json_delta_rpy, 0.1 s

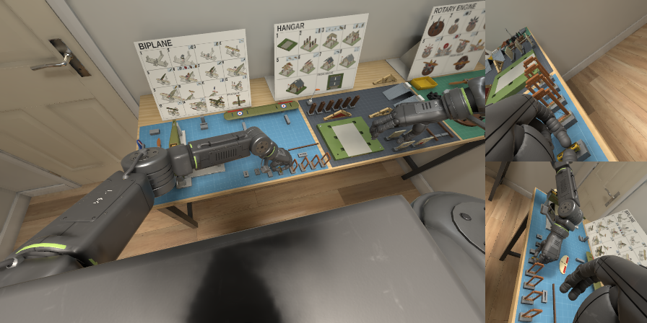R 301 -450 1045, 0 0 -100, 50 87 0, 50, tips 13 8 104, 20 70 105, 5 70 105, -8 34 55, -18 33 50. L 365 -219 819, -14 -1 -99, -1 100 0, 0, tips 15 -30 91, 16 -46 92, 6 -37 55, -8 -33 50, -18 -33 45. Base. Head -12 62. Camera 116 -17 1424, 46 -10 -88, -22 -98 0

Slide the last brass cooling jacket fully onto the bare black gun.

{"left": {"position": {"x": 0.0, "y": 0.0, "z": 8.7}}}
